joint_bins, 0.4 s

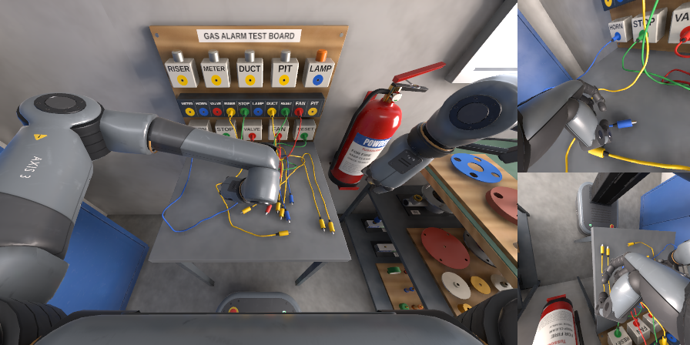R joints 80 120 -76 130 -69 68 69, 407 -307 955, 63 -29 -72, -44 63 -64, 6, tips 17 30 108, 25 63 109, 6 44 75, -13 40 67. L joints 89 41 -92 113 -119 100 -16, 450 61 793, 25 -11 -96, -39 -92 0, 6, tips 17 -30 108, 25 -62 109, 6 -44 75, -13 -40 67. Torso joints 534. Base. Head 0 50. Camera 127 0 1285, 65 0 -76, 0 -100 0

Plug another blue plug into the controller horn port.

128 128 128 128 128 128 128 17 128 128 128 128 128 128 128 128 128 128 128 128 123 116 128 116 128 132 137 16 128 128 128 128 128 128 128 128 128 128 128 128 128 128 128 128 128 128
